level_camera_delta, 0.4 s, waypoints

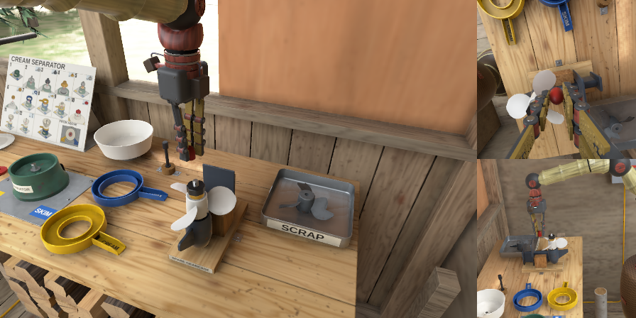R -97 332 537, -1 100 0, 49 0 87, 22. Camera 579, 1 55 83, 100 -3 0

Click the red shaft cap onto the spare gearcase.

R519498435499500500478
